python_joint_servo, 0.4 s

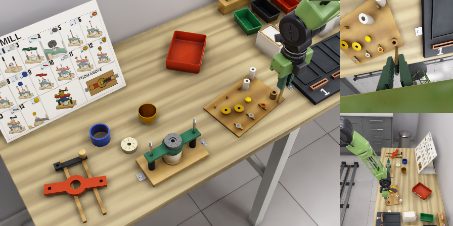R joints 19 39 118 0 23 8, 712 -228 83, 0 0 -100, -46 -89 0, 14. Torso joints 664. Base. Camera 576 704 1099, 30 -53 -79, -87 -50 1
arm.servo_j([0.338, 0.682, 2.060, 0.007, 0.405, 0.132])
arm.gripper.move(0.014)
torso.move(0.664)
base.move(0.000, 0.000, 0.000)

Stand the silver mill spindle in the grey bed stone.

arm.gripper.move(0.000)
